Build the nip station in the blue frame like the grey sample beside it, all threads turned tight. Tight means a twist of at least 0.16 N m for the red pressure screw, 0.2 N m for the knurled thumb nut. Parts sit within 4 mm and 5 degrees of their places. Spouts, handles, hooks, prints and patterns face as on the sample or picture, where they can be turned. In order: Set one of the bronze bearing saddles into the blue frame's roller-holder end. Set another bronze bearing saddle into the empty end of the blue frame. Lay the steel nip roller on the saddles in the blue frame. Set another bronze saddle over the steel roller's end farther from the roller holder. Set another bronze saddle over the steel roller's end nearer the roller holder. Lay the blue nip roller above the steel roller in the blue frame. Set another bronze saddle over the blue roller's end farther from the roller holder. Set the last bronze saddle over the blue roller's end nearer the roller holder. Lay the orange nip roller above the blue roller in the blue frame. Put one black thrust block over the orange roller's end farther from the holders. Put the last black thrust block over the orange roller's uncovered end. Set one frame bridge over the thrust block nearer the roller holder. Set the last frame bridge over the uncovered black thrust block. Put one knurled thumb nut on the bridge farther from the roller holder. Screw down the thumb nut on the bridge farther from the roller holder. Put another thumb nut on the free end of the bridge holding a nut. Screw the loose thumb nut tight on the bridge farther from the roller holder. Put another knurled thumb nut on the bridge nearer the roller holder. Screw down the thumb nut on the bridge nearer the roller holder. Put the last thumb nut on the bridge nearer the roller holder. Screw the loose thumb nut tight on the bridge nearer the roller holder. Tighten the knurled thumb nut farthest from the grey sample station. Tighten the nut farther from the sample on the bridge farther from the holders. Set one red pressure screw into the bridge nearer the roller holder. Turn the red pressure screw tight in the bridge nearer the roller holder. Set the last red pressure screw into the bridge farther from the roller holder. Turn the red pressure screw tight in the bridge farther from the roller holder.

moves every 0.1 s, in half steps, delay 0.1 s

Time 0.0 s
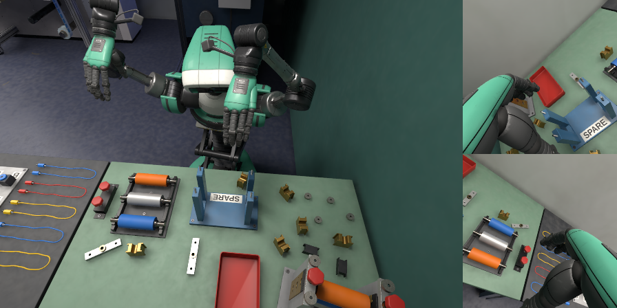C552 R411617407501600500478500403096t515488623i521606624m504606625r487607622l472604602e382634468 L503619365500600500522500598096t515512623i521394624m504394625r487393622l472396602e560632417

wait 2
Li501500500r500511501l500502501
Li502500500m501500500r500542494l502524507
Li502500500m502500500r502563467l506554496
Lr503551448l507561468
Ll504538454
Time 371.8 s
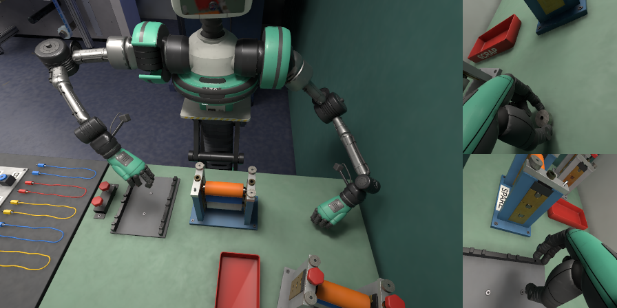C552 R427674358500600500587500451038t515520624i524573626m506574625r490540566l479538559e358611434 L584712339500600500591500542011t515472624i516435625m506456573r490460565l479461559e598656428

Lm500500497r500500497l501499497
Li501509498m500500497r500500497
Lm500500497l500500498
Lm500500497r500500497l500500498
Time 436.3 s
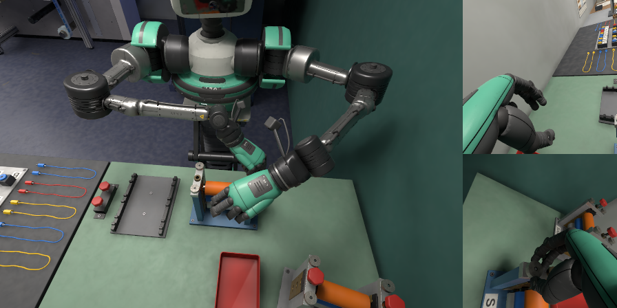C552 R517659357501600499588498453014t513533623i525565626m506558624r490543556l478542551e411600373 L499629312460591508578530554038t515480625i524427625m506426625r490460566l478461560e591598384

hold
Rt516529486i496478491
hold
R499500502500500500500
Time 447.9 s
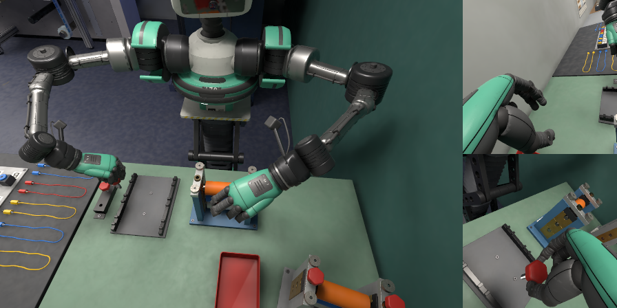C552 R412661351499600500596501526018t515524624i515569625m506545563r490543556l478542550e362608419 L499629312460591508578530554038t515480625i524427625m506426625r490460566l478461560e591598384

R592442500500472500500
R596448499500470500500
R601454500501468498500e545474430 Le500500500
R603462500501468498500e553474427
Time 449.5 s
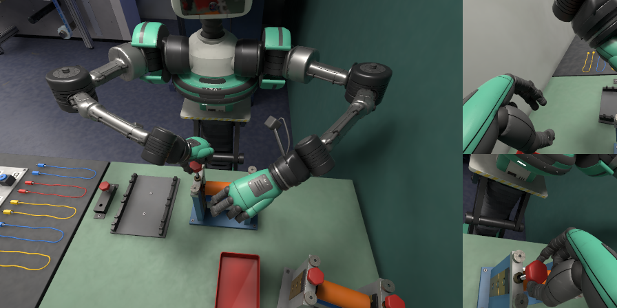C552 R475644351499600500557500582018t515524624i515569625m506545563r490543556l478542550e400599377 L499629312460591508578530554038t515480625i524427625m506426625r490460566l478461560e591598384

hold
R499502502
R499508502
R499510502
R500508500
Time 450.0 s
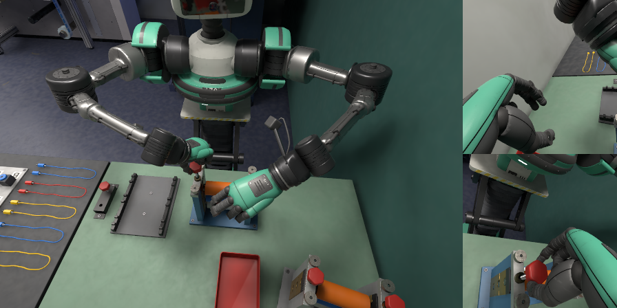C552 R475645351499600500557500582018t515524624i515569625m506545563r490543556l478542550e399600377 L499629312460591508578530554038t515480625i524427625m506426625r490460566l478461560e591598384

R500506500
R500504500
R500504500
R500506500
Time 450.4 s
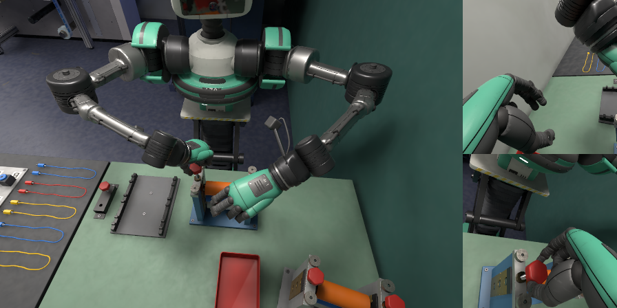C552 R475647351500600500557500582018t515524624i515569625m506545563r490543556l478542550e399601377 L499629312460591508578530554038t515480625i524427625m506426625r490460566l478461560e591598384

R500508500e499496502
R499508502
R499510502
R499514502
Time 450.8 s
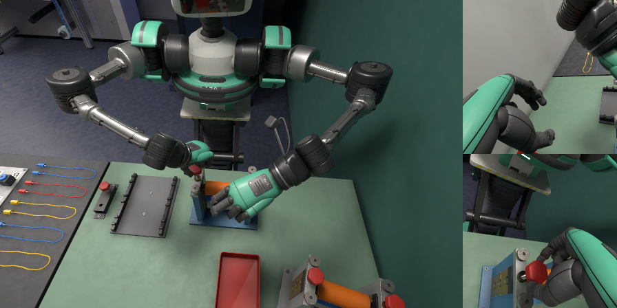C552 R474649351500600500557500582018t515524624i515569625m506545563r490543556l478542550e399600378 L499629312460591508578530554038t515480625i524427625m506426625r490460566l478461560e591598384

R500510500
R500510500
R500510500
R500508500
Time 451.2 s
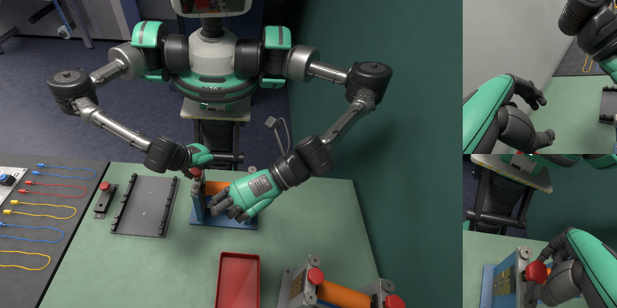C552 R474651351499600500557500582018t515524624i515569625m506545563r490543556l478542550e399602377 L499629312460591508578530554038t515480625i524427625m506426625r490460566l478461560e591598384

R500506500
R500498500
hold
hold
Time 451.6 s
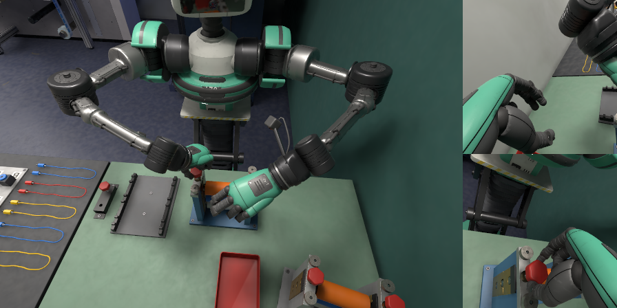C552 R474652351500600500557500582018t515524624i515569625m506545563r490543556l478542550e399602377 L499629312460591508578530554038t515480625i524427625m506426625r490460566l478461560e591598384

hold
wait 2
R501500498500520500500t501506499i501493499
R500500497500542500500t500501500i500499500
R500500497498564499500i500499500e448490529
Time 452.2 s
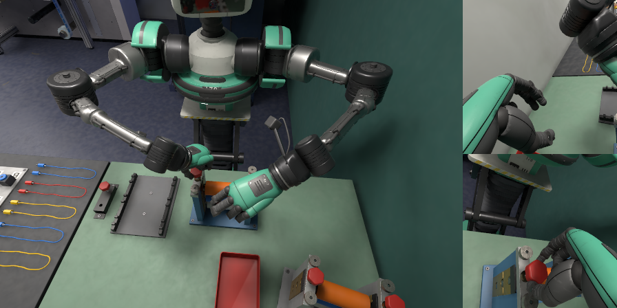C552 R475652351499600500562500579018t515524624i515569625m506545563r490543556l478542550e398602378 L499629312460591508578530554038t515480625i524427625m506426625r490460566l478461560e591598384

R498500499497580500500t500501500
R497500500499588502500
R498500499498586499500t501500500i500498500
R498500499498572499500t500495500i500503500e462476538
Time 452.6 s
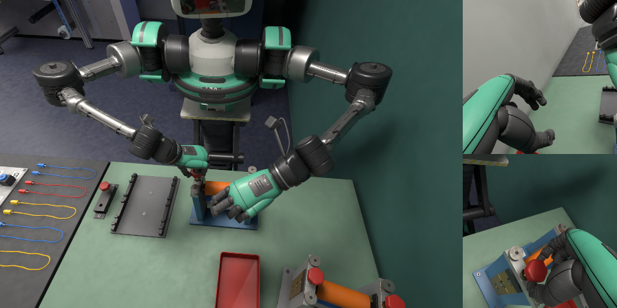C552 R475652351499600500594501534019t514524624i515571626m506545563r490543556l478542550e386600386 L499629312460591508578530554038t515480625i524427625m506426625r490460566l478461560e591598384

R499500502498554499500t500494500i500504499
R499500502498530499500t500496500
R500500497t500499500m500500502r500499502l500499501
R499500480m500499506r500497503l501497503
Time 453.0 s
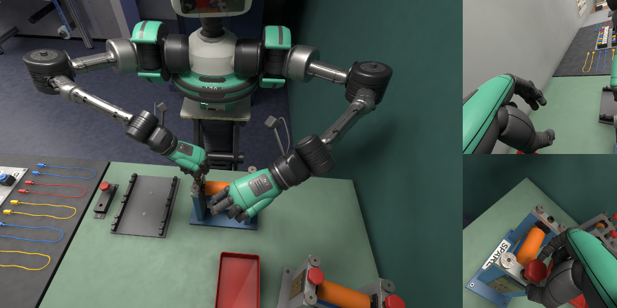C552 R475652351500600500600500494026t514519624i515575625m506545563r490543556l478542550e380596392 L499629312460591508578530554038t515480625i524427625m506426625r490460566l478461560e591598384

R498500466500500500500t501503500i500498500m500499511r500498510l501497509
R499500470t501505500i500496500
R499500483
R500498494t500503500i500496500
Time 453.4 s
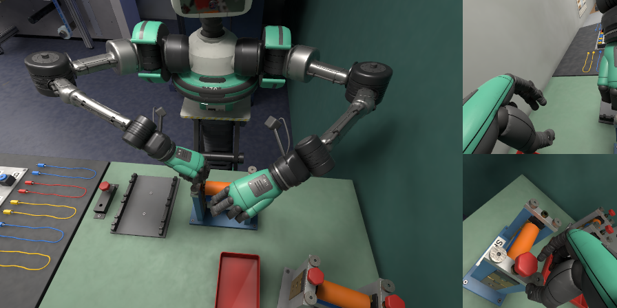C552 R474652345500600500600500493022t515521624i515573625m506543573r490540564l479538558e382597390 L499629312460591508578530554038t515480625i524427625m506426625r490460566l478461560e591598384

Rt499500500i500499500
Rt500505499i501495499m500500499r500500499l500501499
R500500500t500499500i500500501m499500500r500499500l500501500
R503500500t501506499i501494499m500500499r500500499l500501499
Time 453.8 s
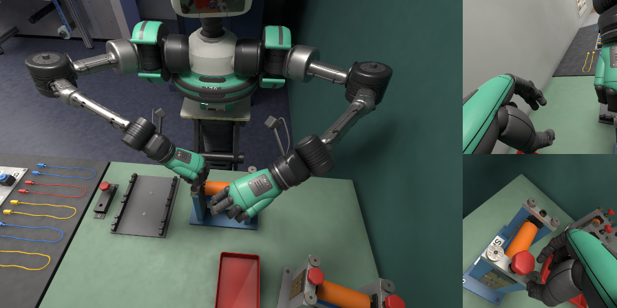C552 R474652344500600500600500494018t515524624i515571625m506544574r490540566l479539560e382597390 L499629312460591508578530554038t515480625i524427625m506426625r490460566l478461560e591598384

R518500500t500499501i499501501m500500501r500500501l500500501e513490491
R535498509t500504500i500495499r500501500l501500500
R529498549t500497501i499502501r500500501l500500501
R509500584
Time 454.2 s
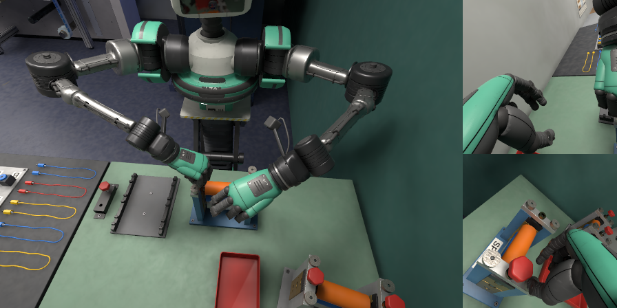C552 R478652345500600500600500494014t515527624i515568625m506543574r490540566l479539559e384596388 L499629312460591508578530554038t515480625i524427625m506426625r490460566l478461560e591598384

R472502576e458494543
R445500542t519509501
R455496469t510509499
R484500420t502503500
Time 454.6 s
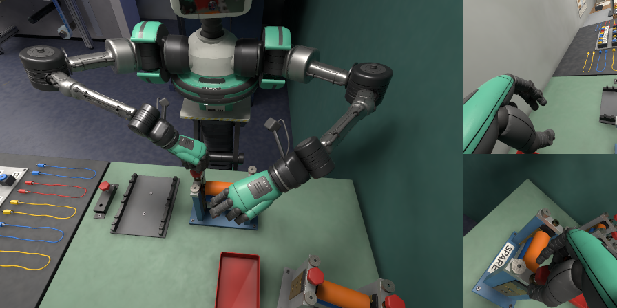C552 R473652356500600499600500494019t514523625i515569626m506544574r490540566l478539560e377595396 L499629312460591508578530554038t515480625i524427625m506426625r490460566l478461560e591598384

R525502419t499500500i499496499
R552506458i499486498e544486461
R543504532i500495499e516480490
R513498586t499500500i499499500e480484523
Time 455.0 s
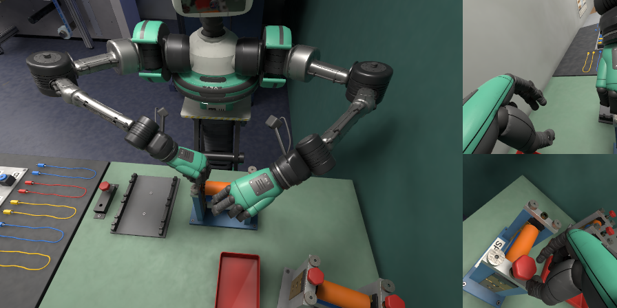C552 R477652345500600500600500494016t516525624i516569626m506544574r490540566l478539560e384596389 L500629312460591508578530555038t515480625i524427625m506426625r490460566l478461560e591598384

R472496581e459498541
R446496544t515510501e456506544
R457498468t508508500
R485502416t502502500
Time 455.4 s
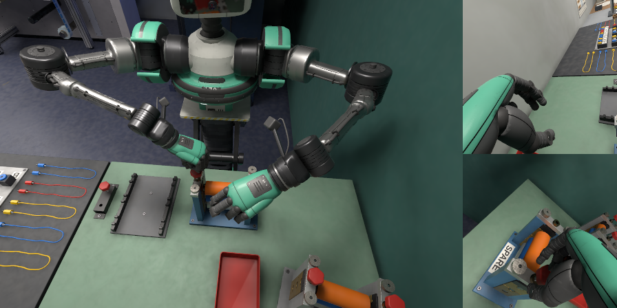C552 R473652357500600499600500494018t514523625i515569626m506544574r490540566l478539560e377595396 L499628313460591508578530554038t515480625i524427625m506426625r490460566l478461560e591598384

R527502417i499498499
R551506457t499499500i499487498
R543504532t499499500i500495499e516480490
R513498586i500499500e483476523
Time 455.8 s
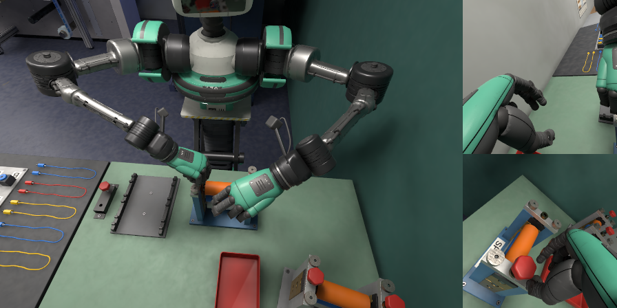C552 R477652345500600500600500494016t516525625i515569625m506544574r490540566l478539560e384596389 L500629312460591508578530555038t515480625i524427625m506426625r490460566l478461560e591598384

R472496581
R446496544t515509500
R457498468t508508499
R485502416t502502500
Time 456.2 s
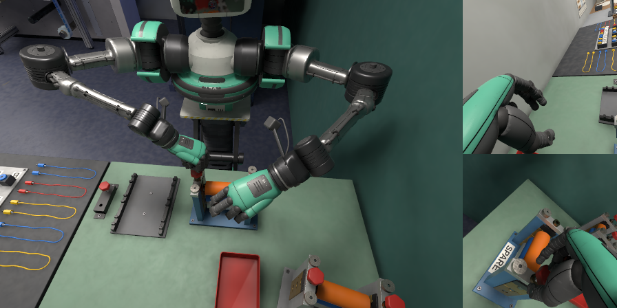C552 R473652357500600499600500494018t514523625i515568625m506544574r490540566l478539560e377595396 L499629313460591508578530554038t515480625i524427625m506426625r490460566l478461560e591598384

R527502417t500500501e542498457
R551506457i497487498e544486461
R543504532t499500500i499495499e518482489
R513498586i500499500e480482523
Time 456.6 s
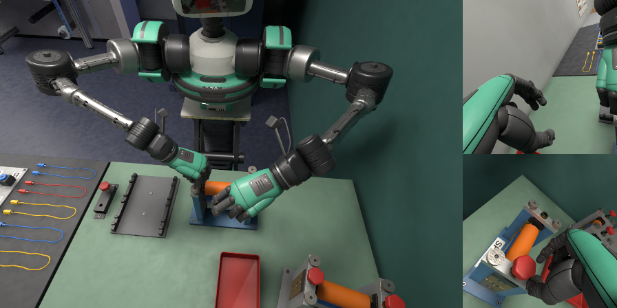C552 R477652345500600501600500494016t516525625i515569625m506544574r490540566l478539560e384595389 L500629312460591508578530555038t515480625i524427625m506426625r490460566l478461560e591598384

R472498581
R446496544t515509500
R455496469t509508499
R487502417t502502500e522508474
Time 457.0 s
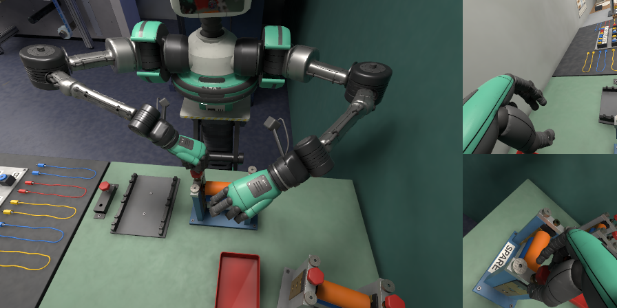C552 R473652357500600499600500494018t514524624i515569625m506544574r490540566l478539560e377595396 L499629313460591508578530554038t515480625i524427625m506426625r490460566l478461560e591598384

R527502417e542496457
R551506457t498499501i498488499e545490460
R543504532t499499500e518484489
R513500586i499499500e480484523
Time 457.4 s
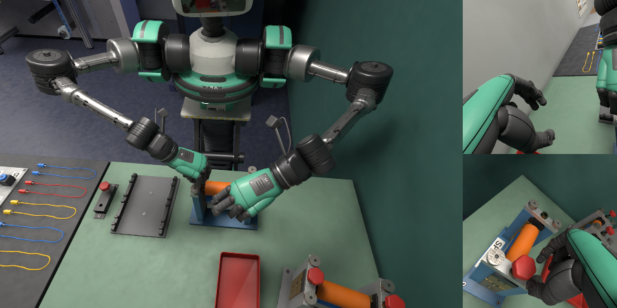C552 R477652345500600500600500494016t516525625i515569626m506544574r490540566l478539560e384595389 L500629312460591508578530555038t515480625i524427625m506426625r490460566l478461560e591598384

R472496581e458494543
R446496544t515509501i500501500
R457498468t508508500
R485502416t502502500
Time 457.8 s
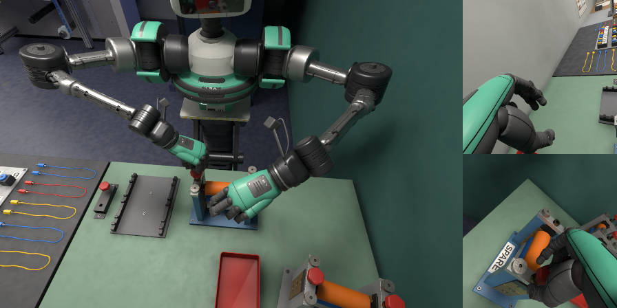C552 R473652357500600499600500494018t514523625i515569626m506544574r490540566l478539560e377594396 L499629313460591508578530554038t515480625i524427625m506426625r490460566l478461560e591598384

R527502417t499500500
R551506459t499499500i498487498e544488461
R542504534e515478492
R513498586i500499500e485480521
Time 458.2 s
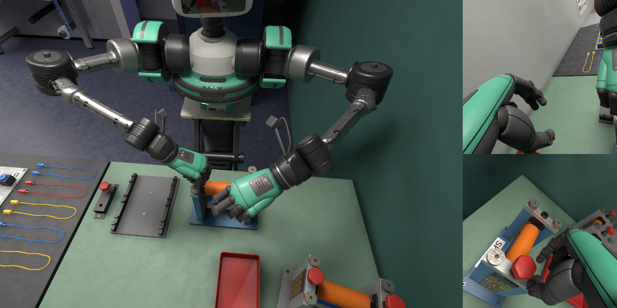C552 R477653345500600501600500494017t515525625i515570626m506544574r490540566l478539560e384595389 L500629312460591508578530555038t515480625i524427625m506426625r490460566l478461560e591598384

R472496581t505502500e459498541
R446498544t515510500e452510546
R457498468t507508499e483514514
R485500416t502502500e524510473
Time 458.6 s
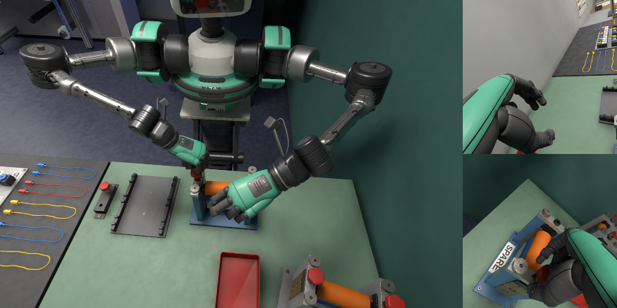C552 R473653357500600499600500494018t514523624i515569626m506544574r490540566l478539560e377594396 L499629313460591508578530554038t515480625i524427625m506426625r490460566l478461560e591598384

R527502417t500499500e544500456
R551506457t499499500i497487498
R543504532
R515498587i499499500
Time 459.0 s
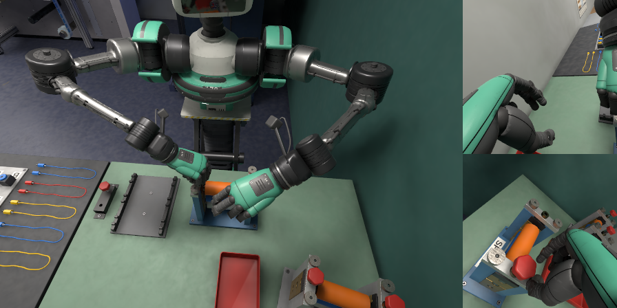C552 R477653345500600500600500494017t516525624i515570626m506544574r490540566l478539560e384594389 L500629312460591508578530555038t515480625i524427625m506426625r490460566l478461560e591598384

R472496581e458494543
R446498544t515509501e455504546
R457498468t508508500e487510512
R485502416t502502500e519514474
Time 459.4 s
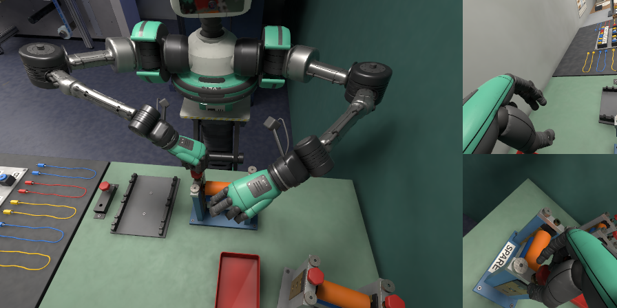C552 R473653357500600499600500494018t514523624i515569626m506544574r490540566l478539560e377594396 L499629313460591508578530554038t515480625i524427625m506426625r490460566l478461560e591598384

R525502416t499500500i499498499e544500456
R551506457i499487498
R543504532
R515498587i500499500
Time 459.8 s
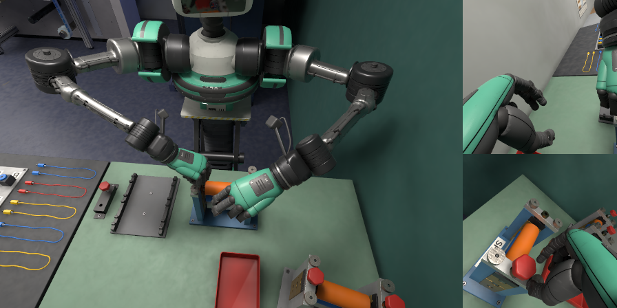C552 R477653345500600500600500494016t515525624i515570625m506544574r490540566l478539560e384594389 L500629312460591508578530555038t515480625i524427625m506426625r490460566l478461560e591598384

R472496581t506501500e458494543
R446496544t515508501e455502546
R455496469t509508500
R485502416t502502500
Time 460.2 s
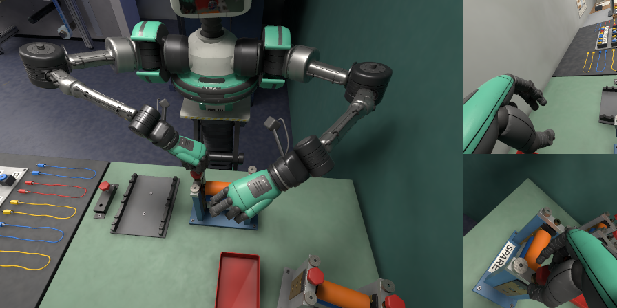C552 R473653357500600499600500494018t514523624i515569625m506544574r490540566l478539560e377593396 L499629313460591508578530554038t515480625i524427625m506426625r490460566l478461560e591598384

R527504417
R551506457t499499500i499487499e544490461
R543502532i500495499e519476490
R515496587i499499500
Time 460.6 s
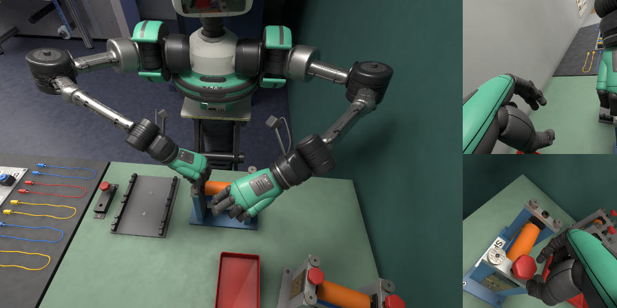C552 R477653345500600500600500494016t516525624i515569625m506544574r490540566l478539560e384594389 L500629312460591508578530555038t515480625i524427625m506426625r490460566l478461560e591598384

R479496582
R461496543t515510501
R466496468t508509500
R484500418t501502500e518508479
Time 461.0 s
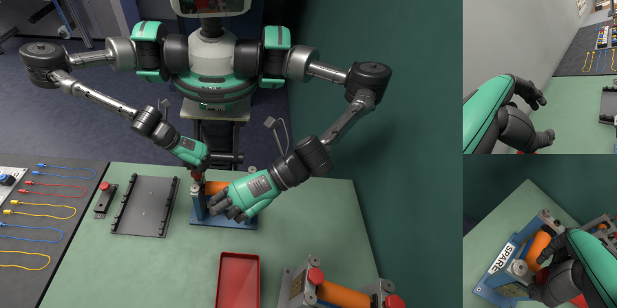C552 R474653357500600499600500494018t514523625i515569625m506544574r490540566l478539560e378593395 L499629313460591508578530554038t515480625i524427625m506426625r490460566l478461560e591598384

R495504427e522500477
R494506464i500492499e508504491
hold
hold
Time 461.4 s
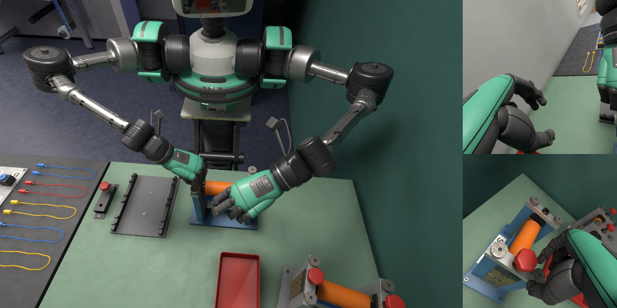C552 R473653345500600500600500494016t515525625i515569626m506544574r490540566l478539560e381594391 L500629311460591508578530555038t515480625i524427625m506426625r490460566l478461560e591598384

Ri501500500
Ri500501500
R503498500i500501500
Ri499500500
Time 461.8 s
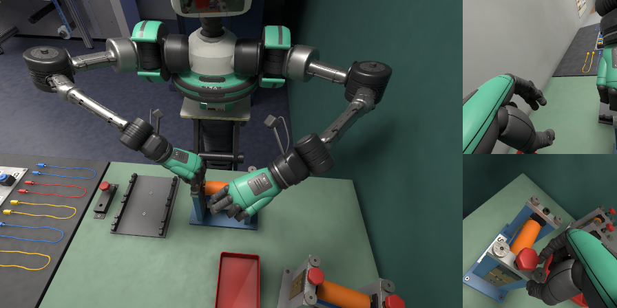C552 R472653346500600500600500494016t515525625i515569625m506544574r490540566l478539560e381595391 L499629313460591508578530554038t515480625i524427625m506426625r490460566l478461560e591598384

R500500500
hold
hold
R502498501
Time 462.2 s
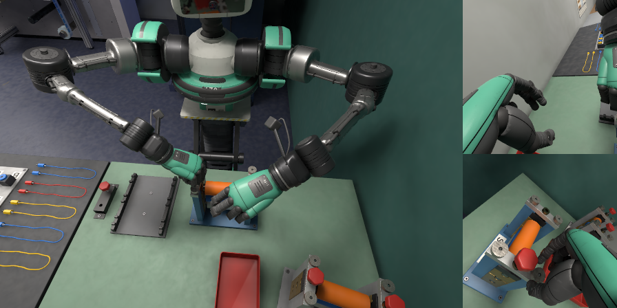C552 R472653345500600500600500494016t515525625i515569625m506544574r490540566l478539560e381594391 L499629312460591508578530554038t515480625i524427625m506426625r490460566l478461560e591598384

Rt500499500i500502500
Rt500491501i500511501m499501509
Rt500478502i504523502m498514535
Rt500470499i508531499m499536547
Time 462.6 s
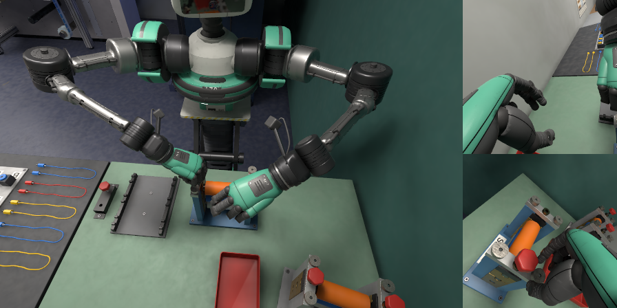C552 R473653345500600500600500494020t515523625i515572626m506544576r490540566l478539560e381594391 L499629312460591508578530554038t515480625i524427625m506426625r490460566l478461560e591598384

Rt500472497i505523497m499557538
Ri505514497m502544517
Rm502526502
Rm501512499
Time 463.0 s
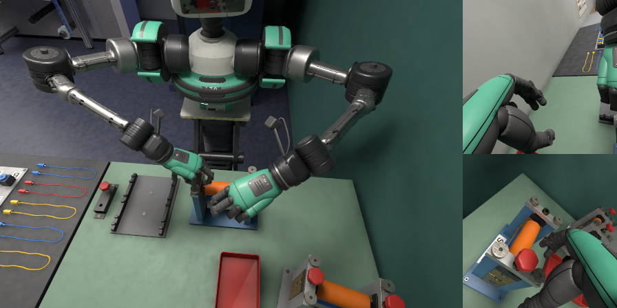C552 R473653346500600500600500494094t515490624i521604625m505594626r490540566l478539560e381594391 L499629312460591508578530554038t515480625i524427625m506426625r490460566l478461560e591598384

Ri501500500
Rm500504500
R505500504t500510501i500495501m500492500
R512500513t500511501i500489501m500487500
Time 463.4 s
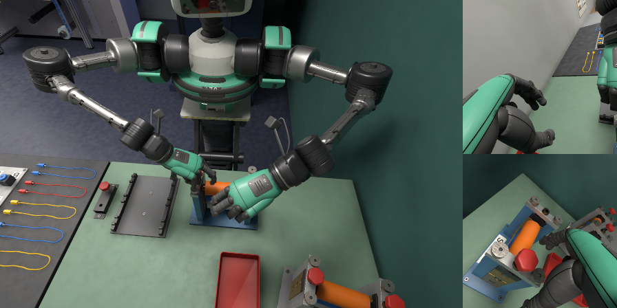C552 R473653345500600500600500494096t515488623i524606624m506606625r490540566l478539560e381594391 L499629312460591508578530554038t515480625i524427625m506426625r490460566l478461560e591598384

R516500522t500513501i500488501m500488500
R510498522t500512500i500488500m500488500
R504498520t500513500i500489500m500488500
R500500516t500513500i500489500m500488500
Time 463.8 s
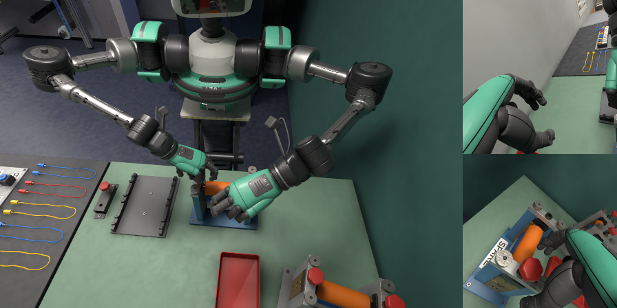C552 R475653349500600500600500494074t515502624i523592626m506592625r490540566l478539560e381594391 L499629312460591508578530554038t515480625i524427625m506426625r490460566l478461560e591598384

R499500510t500513500i500489500m500488500
Rt500511500i500488500m500488500
Rt500509500i500488500m500488500
Rt500509500i500488500m500488500
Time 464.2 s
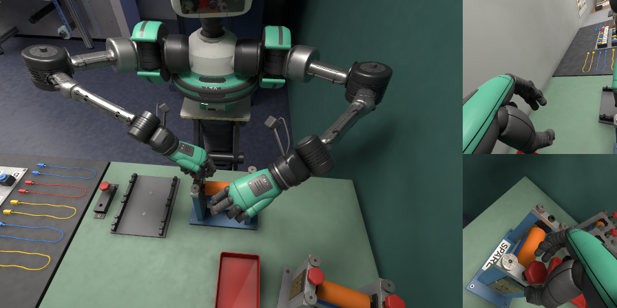C552 R475653351500600500600500494044t515518624i523578626m506576625r490540566l478539560e381594392 L499629312460591508578530554038t515480625i524427625m506426625r490460566l478461560e591598384

Rt500509500i500487500m500489500
Rt500498500i500494500m500498500
Rt500506499i500497499m500497499
Rt502520495i499492497m500491496r500500497l501500498
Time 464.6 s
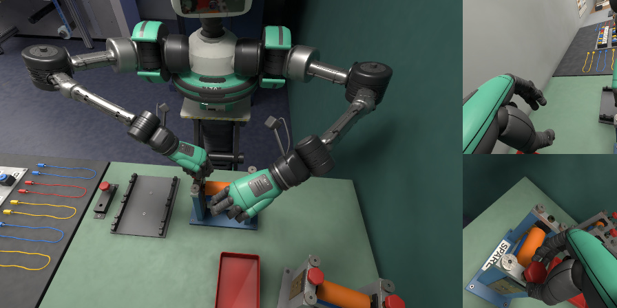C552 R475653351500600500600500494030t515521625i524566626m506567626r490540566l478539560e381594392 L499629312460591508578530554038t515480625i524427625m506426625r490460566l478461560e591598384

Rt503532489i498486495m500485494
R499500502t504535487i498484495m499483493r500500497l501500497
Rt504535486i498482494m499482492r500500497
Rt503534487r500500497l501500498
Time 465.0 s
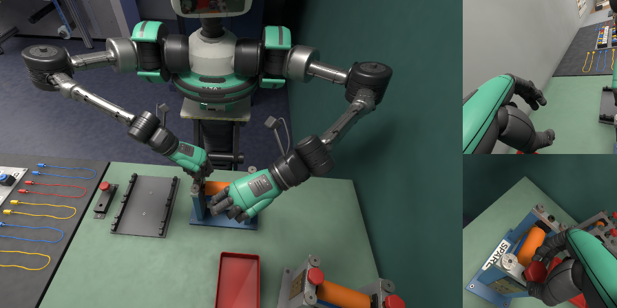C552 R475653351500600500600500494027t515525624i524566625m506567626r490540563l479540557e380594392 L499629312460591508578530554038t515480625i524427625m506426625r490460566l478461560e591598384

Rt503531489i497484495m500483493r500500497l500500498
Rt503524493i497488497m500486495r500500497l500500498
Rt503525492i497488496l500500498
Rr500501497l500501498
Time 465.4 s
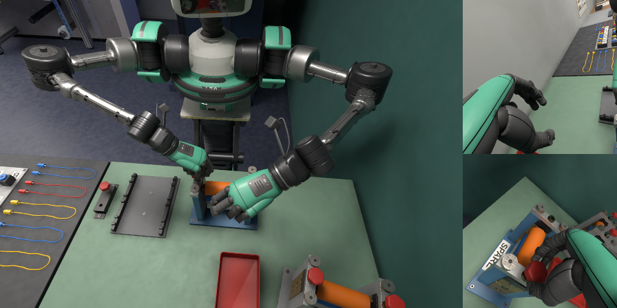C552 R475653351500600500600500494027t515524624i525566626m506567626r490540560l479540555e380594392 L499629312460591508578530554038t515480625i524427625m506426625r490460566l478461560e591598384

Rl500501498
hold
Rr500501499l500501498
hold
hold
Rr499501499
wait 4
R500500500500504500500
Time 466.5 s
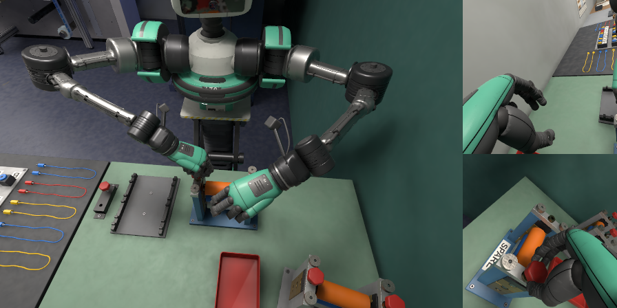C552 R475653351500600500600500494027t515524624i524565625m506567626r490542556l478541551e380594392 L499629312460591508578530554038t515480625i524427625m506426625r490460566l478461560e591598384

R500500500500510500500
R500500500500518500500
R500500500500526500500t505529491i497486496m499484494r500501499e498474511
R500500500500532500500t507532489i497485495m499483493
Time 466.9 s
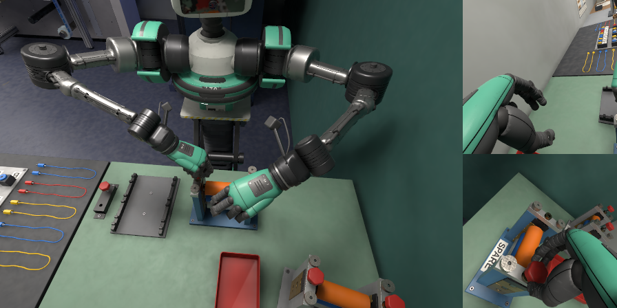C552 R475653351501600500599499484027t513524624i524565625m507567626r490542556l478541551e380593393 L499629312460591508578530554038t515480625i524427625m506426625r490460566l478461560e591598384

R500500500499532502500t508535487i497483495m499481492
R500500500499528502500
R498500499500520500500i497483494
R498500499500514500500i497484494
